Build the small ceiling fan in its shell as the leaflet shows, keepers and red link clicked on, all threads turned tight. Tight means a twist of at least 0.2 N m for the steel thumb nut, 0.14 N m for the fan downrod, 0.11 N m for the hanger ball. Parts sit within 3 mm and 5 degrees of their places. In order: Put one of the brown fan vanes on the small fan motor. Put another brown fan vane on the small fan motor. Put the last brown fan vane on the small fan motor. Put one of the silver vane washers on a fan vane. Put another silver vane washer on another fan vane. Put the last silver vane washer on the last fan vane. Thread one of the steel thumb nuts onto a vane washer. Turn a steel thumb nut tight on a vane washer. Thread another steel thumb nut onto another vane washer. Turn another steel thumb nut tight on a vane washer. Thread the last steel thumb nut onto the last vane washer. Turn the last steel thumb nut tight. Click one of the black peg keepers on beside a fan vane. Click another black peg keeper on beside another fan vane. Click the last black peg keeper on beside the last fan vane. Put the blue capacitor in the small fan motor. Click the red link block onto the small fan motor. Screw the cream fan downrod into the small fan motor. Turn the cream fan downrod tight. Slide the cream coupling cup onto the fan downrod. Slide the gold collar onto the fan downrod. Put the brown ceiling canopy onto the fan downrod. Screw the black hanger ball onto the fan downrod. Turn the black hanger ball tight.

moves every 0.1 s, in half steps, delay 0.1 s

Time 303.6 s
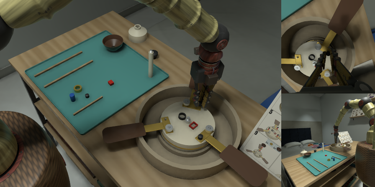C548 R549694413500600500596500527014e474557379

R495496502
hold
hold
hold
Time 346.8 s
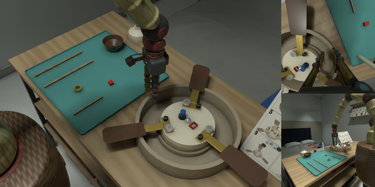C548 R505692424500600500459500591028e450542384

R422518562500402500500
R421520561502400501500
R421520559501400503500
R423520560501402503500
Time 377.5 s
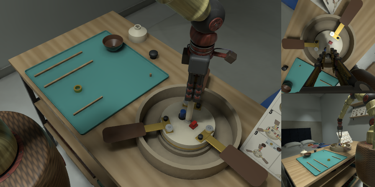C548 R537667397500600500466500406018e458534367

R496498498502624501500
R496498498502624501500
R496498498500624500500
R496498498500624500500
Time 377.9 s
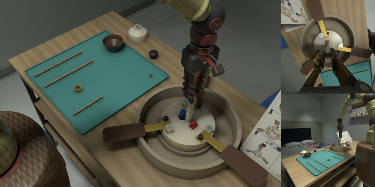C548 R537667397500600500406500466018e457534367

R496498498502624501500
R496498498502624501500
R496498498502624501500
R496498498499624502500
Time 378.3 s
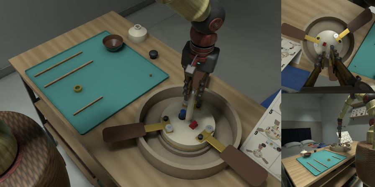C548 R537667397501600500414500551018e457534367

R496498498501624503500
R496498498502624501500
R496498498500624500500
R496498498500624500500
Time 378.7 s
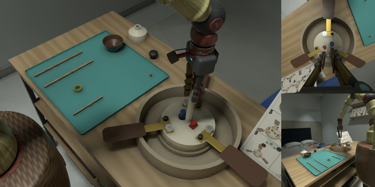C548 R537667397500600500486500599018e458534367

R496498498500624500500
R496498498502624501500
R496498498502624501500
R496498498500624500500
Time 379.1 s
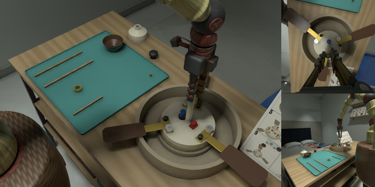C548 R537667397500600500567500574018e458534367

R498498499500624500500
R498498499500624500500
R498498499500624500500
R496498498502624501500
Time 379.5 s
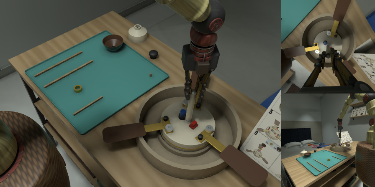C548 R537667397500600500600500494018e458534367

R498498499502624501500
R498498499500616500500
R498498499500576500500
hold
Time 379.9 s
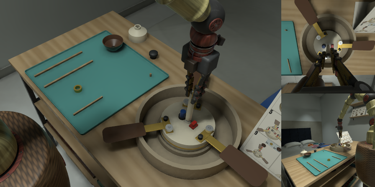C548 R537667397500600500563500422018e458534367

R496498498500506500500
hold
Re515502505
hold
hold
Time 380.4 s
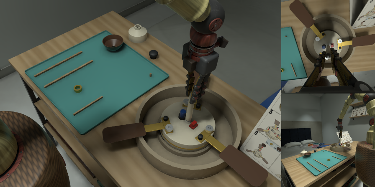C548 R537667397500600500558500419018e458534367

R498498499500500500510
hold
hold
hold
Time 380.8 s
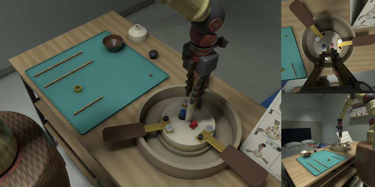C548 R537667397500600500558500419021e458534367

R498496499
hold
R498496499500492500500
R498494499500450500500
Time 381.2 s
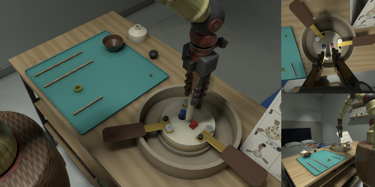C548 R537667397500600500558500419028e458534367

R498494499500404500500
R498494499500382500500
R498496499500378500500
R498496499500376500500
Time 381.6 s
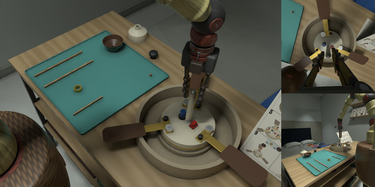C548 R537667397500600500596500472028e458534367

R498498499500376500500
R498498499500376500500
R496498498500376500500
R496496498501376498500
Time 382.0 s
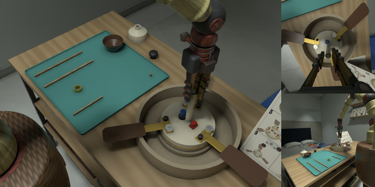C548 R537667397500600500583500556028e458534367

R496496498501376498500
R498496499500376500500
R498498499498376499500
R500498500498376499500
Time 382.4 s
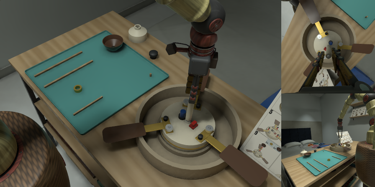C548 R537667397500600500509500600028e458534366

R498496499500376500500
R498496499500376500500
R496496498500376500500
R496496498500376500500
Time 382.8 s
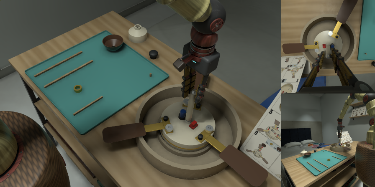C548 R537667397500600500428500570028e458534367

R497496501501376498500
R498498499501376498500
R498498499498376499500
R498496499498376499500
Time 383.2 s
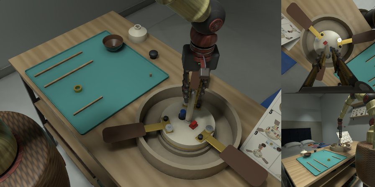C548 R537667397500600500401500488028e458534366

R497496501500376500500
R498496499500376500500
R498498499501376498500
R498496499501376498500
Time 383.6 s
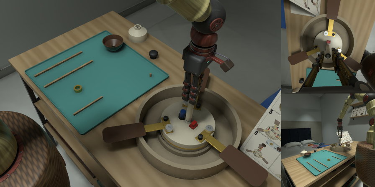C548 R537667397500600500446500416028e458534367

R498496499500384500500
R498496499500426500500
R497498501500470500500
hold
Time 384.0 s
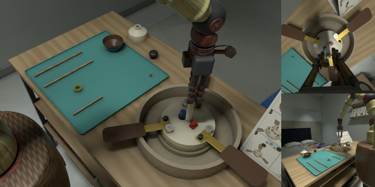C548 R537667397500600500509500400028e458535367

hold
hold
hold
R498496499500500500472
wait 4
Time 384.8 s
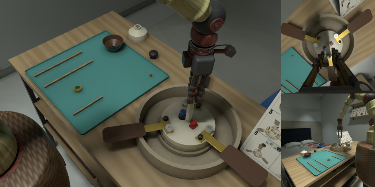C548 R537667397500600500510500401026e458535367

hold
hold
hold
R496496498500526500500
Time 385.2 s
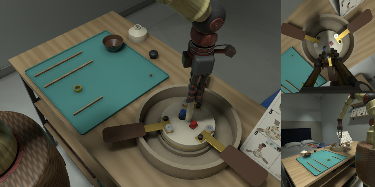C548 R537667397500600500510500401018e458535367

R496496498500574500500
R498496499500610500500
R498496499500622500500
R496496498500624500500
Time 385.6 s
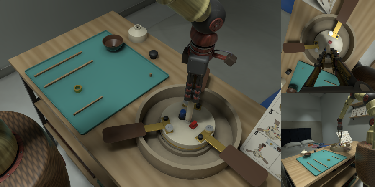C548 R537667397500600500456500410018e458534367

R496496498500624500500
R496496498500624500500
R496498498500624500500
R496498498502624501500
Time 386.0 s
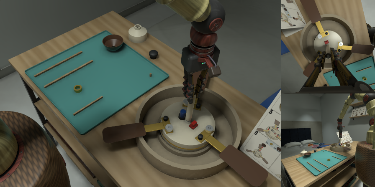C548 R537667397500600500403500477018e457534367

R496498498502624501500
R496498498502624501500
R496498498500624500500
R496496498500624500500
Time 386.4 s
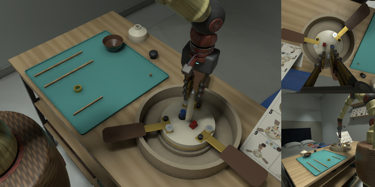C548 R537667397500600500420500561018e457534366

R496496498502624501500
R496498498502624501500
R496498498502624501500
R496498498501624503500
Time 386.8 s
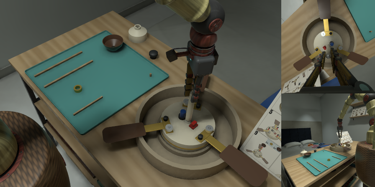C548 R537667397501600500497500600018e457534366

R496498498502624501500
R496498498502624501500
R496498498500624500500
R498496499500624500500
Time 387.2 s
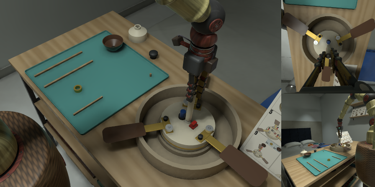C548 R537667397500600500575500566018e458535367

R498496499500624500500
R498496499502624501500
R498498499500624500500
R498498499500626500500
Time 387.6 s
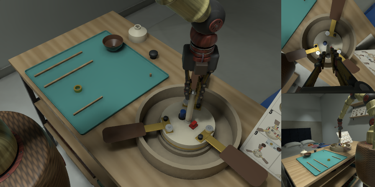C548 R537667397500600500599500484018e458535367

R498498499500626500500
R498496499500598500500
R498496499500550500500
hold
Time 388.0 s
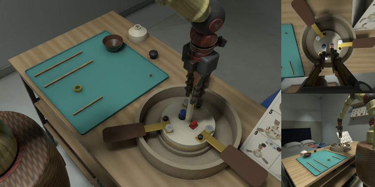C548 R537667397500600500560500420018e458535367

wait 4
R497496497
hold
hold
R497496497500500500510
hold
hold
hold
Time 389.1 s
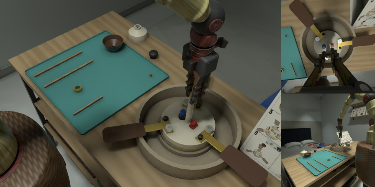C548 R537667397500600500558500419018e457535366

hold
R498496499
hold
hold
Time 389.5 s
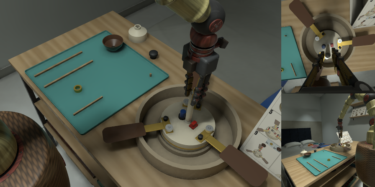C548 R537667397500600500558500419028e457535366

R497496501500474500500
R497496501500426500500
R498496499500390500500
R496498498500378500500
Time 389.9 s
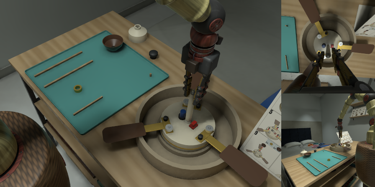C548 R537667397500600500582500443028e458535367

R496498498500376500500
R498496499500376500500
R498496499501376498500
R498496499500376500500
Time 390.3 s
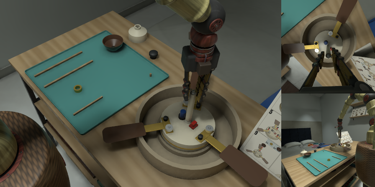C548 R537667397500600500596500527028e458535367

R496498498500376500500
R500496500500376500500
R498498499500376500500
R498496499501376498500
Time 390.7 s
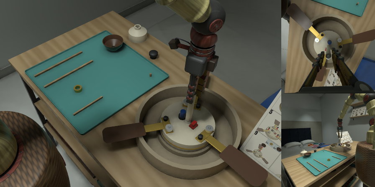C548 R537667397500600500540500592028e458535366

R496496498501376498500
R496496498498376499500
R498496499498376499500
R500496500500376500500
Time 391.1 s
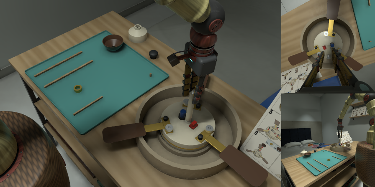C548 R537667397500600500454500589028e457535366

R498496499500376500500
R498496499500376500500
R498498499501376498500
R498498499501376498500
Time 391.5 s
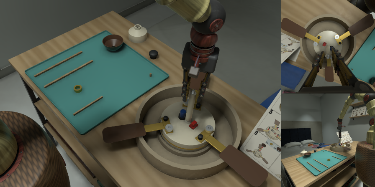C548 R537667397500600500402500521028e458535366

R496496498498376499500
R498496499498376499500
R497496501500376500500
R497498501500376500500
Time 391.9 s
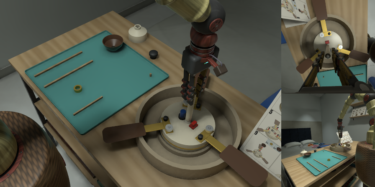C548 R537667397500600500422500437028e457535366

R498496499501376498500
R498496499501376498500
R496496498500404500500
R496496498500450500500
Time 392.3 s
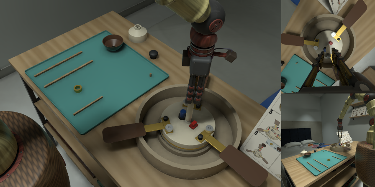C548 R537667397500600500498500400028e457535366

hold
hold
hold
R498498499500500500472
hold
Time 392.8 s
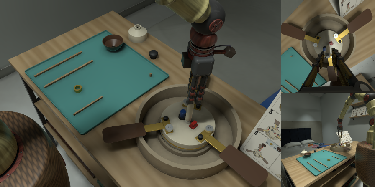C548 R537667397500600500510500401028e457535366

hold
hold
hold
hold
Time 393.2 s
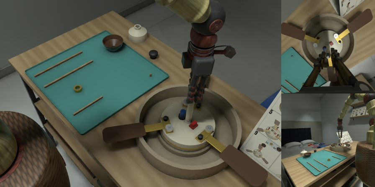C548 R537667397500600500510500401019e457535366

hold
hold
R499496497500528500500
R499496497500574500500
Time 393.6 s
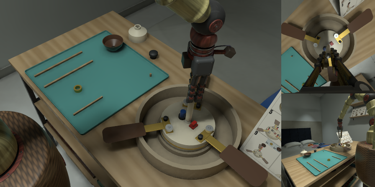C548 R537667397500600500509500400018e457535366

R499496497500610500500
R499496497500622500500
R499496497500624500500
R497496497500626500500
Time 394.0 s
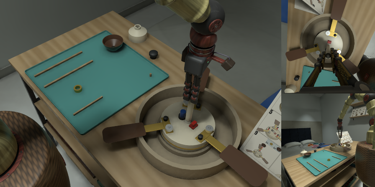C548 R537667397500600500438500421018e457535366

R497496497500626500500
R497496497500626500500
R497496497502626501500
R497496497502626501500
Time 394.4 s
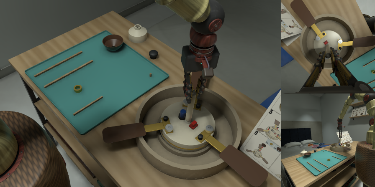C548 R537667397500600500400500498018e457535367

R497496497502626501500
R495496496499626502500
R495496496499626502500
R495496498499624502500
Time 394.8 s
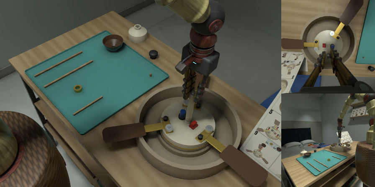C548 R537668397500600500436500577018e457535366

R495496498502624501500
R495496498502626501500
R496496498501626503500
R496496498501626503500
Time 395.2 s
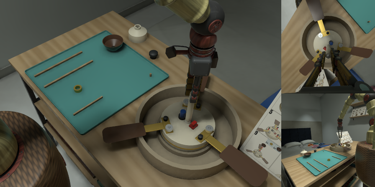C548 R537668397501600500518500598018e457535366

R496496498500626500500
R496496498500624500500
R496496498500624500500
R496496498502624501500
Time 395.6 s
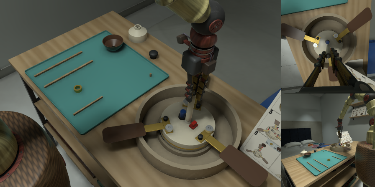C548 R537668397500600500588500548018e457535366

R496496498502624501500
R498496499500624500500
R498496499500624500500
R498496499500624500500
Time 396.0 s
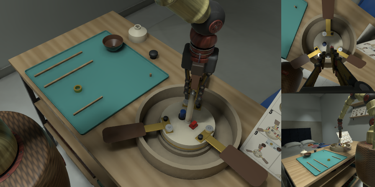C548 R537668397500600500593500462018e457535366

R498496499500598500500
R498496499500550500500
R498494499500514500500
R498494499500502500500
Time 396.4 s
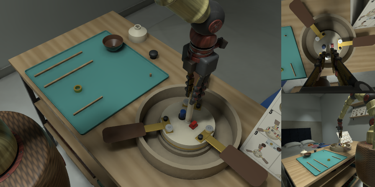C548 R537668397500600500559500419018e457535366

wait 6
R498492499500500500510
hold
hold
hold
hold
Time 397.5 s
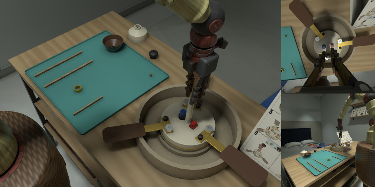C548 R537667397500600500558500419020e457535366

R496498498
hold
hold
R496498498500474500500
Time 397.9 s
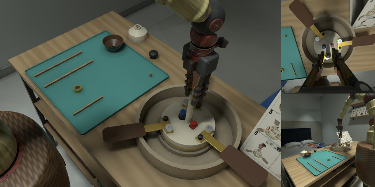C548 R537667397500600500558500419028e457535366

R496498498500426500500
R496496498500390500500
R498496499500378500500
R498496499500376500500
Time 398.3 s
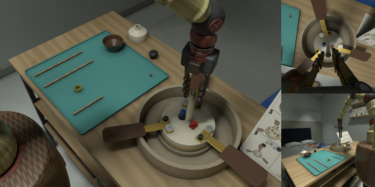C548 R537667397500600500592500462028e457535366

R498498499500376500500
R498498499500376500500
R498496499500376500500
R498496499501376498500
